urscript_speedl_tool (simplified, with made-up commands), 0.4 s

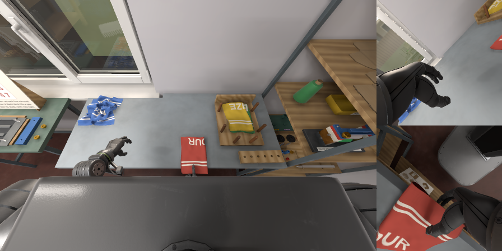R 30 768 119, 0 26 97, 0 97 -26, 59, tips 13 3 105, 20 75 105, 5 75 105, -8 34 55, -18 33 50. L -303 599 196, 3 98 21, -13 21 -97, 41, tips 12 -12 105, 20 -66 106, 5 -66 105, -8 -34 56, -18 -33 50. Base. Head 0 62. Camera 761, 0 88 47, 100 0 0

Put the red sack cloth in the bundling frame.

right: speedl(in_tool([-0.001, -0.006, -0.004, 0.00, 0.00, 0.00]), a=5)
right: rq_move(113)
right: set_thumb([0.000, 0.012, 0.000])
right: set_index([0.000, -0.017, 0.000])
right: set_middle([0.000, -0.016, 0.000])
right: set_ring([0.000, 0.000, 0.000])
right: set_little([0.000, 0.000, 0.000])
left: speedl(in_tool([0.000, 0.000, 0.000, 0.00, 0.00, 0.00]), a=5)
left: rq_move(125)
left: set_thumb([0.000, 0.000, 0.000])
left: set_index([0.000, 0.000, 0.000])
left: set_middle([0.000, 0.000, 0.000])
left: set_ring([0.000, 0.000, 0.000])
left: set_little([0.000, 0.000, 0.000])
set_base([0.000, 0.000, 0.000])
set_head([0.00, 0.00])
